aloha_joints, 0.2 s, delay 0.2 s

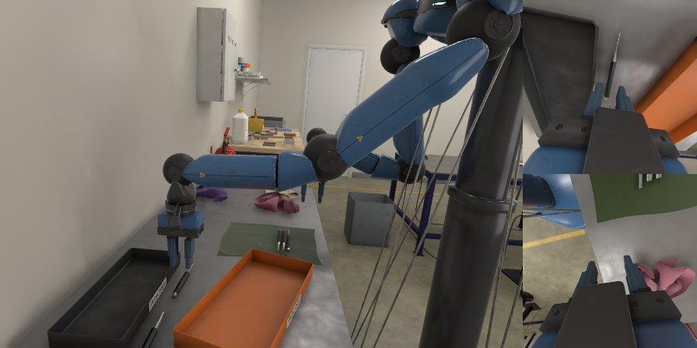R joints 14 -19 129 0 -110 -103, 303 -272 94, 0 0 -100, 100 -2 0, 50. L joints -2 39 48 0 -88 -90, 651 192 66, -1 0 -100, -100 4 1, 27. Torso joints 785. Base. Camera 442 892 469, 4 -97 -24, -100 -6 5
[-0.041, 0.683, 0.840, 0.002, -1.528, -1.571, 0.29, 0.245, -0.327, 2.245, -0.002, -1.918, -1.794, 0.53, 0.785, 0.000, 0.000, 0.000]

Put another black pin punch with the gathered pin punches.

[-0.043, 0.688, 0.804, 0.001, -1.496, -1.568, 0.29, 0.245, -0.326, 2.245, -0.002, -1.919, -1.794, 0.53, 0.785, 0.000, 0.000, 0.000]
